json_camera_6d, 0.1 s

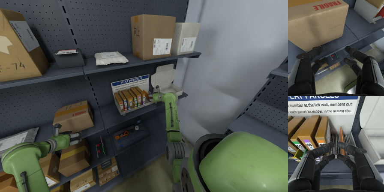R 65 1 850, -43 -6 90, 87 -28 40, 5, tips 18 -11 146, 18 10 145, -18 9 145, -18 -10 145. L -419 239 580, 0 12 99, 100 0 0, 45, tips 18 31 146, 18 -30 147, -18 -31 146, -18 31 146. Base. Head -29 35. Camera 1653, 0 -82 -58
{"right": {"position": [0.065, 0.001, 0.850], "rotation": [-0.234, -0.957, -0.172, 0.873, -0.285, 0.396], "gripper": 0.005, "thumb": [0.018, -0.011, 0.146], "index": [0.018, 0.010, 0.145], "middle": [-0.018, 0.009, 0.145], "ring": [-0.018, -0.010, 0.145]}, "left": {"position": [-0.419, 0.239, 0.580], "rotation": [0.003, -0.993, 0.118, 1.000, 0.004, 0.003], "gripper": 0.045, "thumb": [0.018, 0.031, 0.146], "index": [0.018, -0.030, 0.147], "middle": [-0.018, -0.031, 0.146], "ring": [-0.018, 0.031, 0.146]}, "base": [0.000, 0.000, 0.000], "head": [-0.514, 0.612]}

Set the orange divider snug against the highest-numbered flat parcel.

{"right": {"position": [0.072, 0.001, 0.854], "rotation": [-0.300, -0.953, -0.024, 0.873, -0.285, 0.397], "gripper": 0.010, "thumb": [0.019, -0.013, 0.146], "index": [0.018, 0.013, 0.146], "middle": [-0.018, 0.013, 0.146], "ring": [-0.018, -0.013, 0.147]}, "left": {"position": [-0.419, 0.239, 0.580], "rotation": [0.002, -0.993, 0.118, 1.000, 0.003, 0.003], "gripper": 0.045, "thumb": [0.018, 0.031, 0.146], "index": [0.018, -0.031, 0.147], "middle": [-0.018, -0.030, 0.147], "ring": [-0.018, 0.031, 0.146]}, "base": [0.000, 0.000, 0.000], "head": [-0.513, 0.612]}
